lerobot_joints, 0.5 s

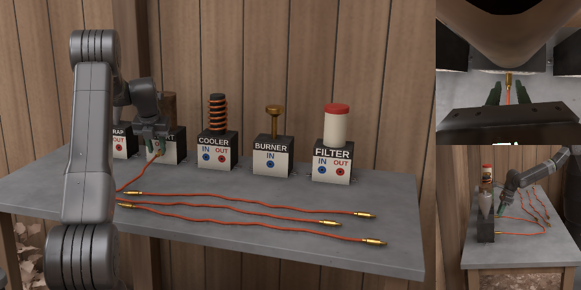R joints -48 48 61 -7 49 18, 588 467 62, 32 22 -92, 56 -83 0, 30. Torso joints 345. Base. Camera -311 -729 589, 66 68 -33, 71 -70 -1
{"j1.pos": -48.5, "j2.pos": 48.4, "j3.pos": 61.0, "j4.pos": -7.3, "j5.pos": 48.7, "j6.pos": 18.0, "grip.pos": 28, "t1.pos": 345.0, "forward.pos": 0.0, "left.pos": 0.0, "turn_left.pos": 0.0}

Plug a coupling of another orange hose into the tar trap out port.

{"j1.pos": -45.7, "j2.pos": 41.9, "j3.pos": 66.1, "j4.pos": 5.3, "j5.pos": 49.6, "j6.pos": -13.2, "grip.pos": 28, "t1.pos": 344.9, "forward.pos": 0.2, "left.pos": 0.1, "turn_left.pos": 0.0}
